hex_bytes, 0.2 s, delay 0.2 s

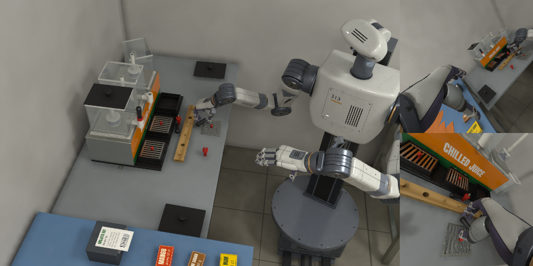R 25 1450 1447, 1 100 1, -89 0 45, 34, tips 15 22 125, 24 71 126, 6 71 125, -10 40 66, -22 39 60. L 244 1069 859, -31 93 19, 80 36 -48, 96, tips 15 12 123, 21 -106 124, 4 -106 125, -13 -107 122, -28 -104 102. Base. Camera 1527, 0 73 68, 100 -1 0

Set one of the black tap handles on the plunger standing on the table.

74B8978478097F497EA72800800800800800800800800800800800800800800800800800800800800800000800800800800800800800800800800800800800800800800800800
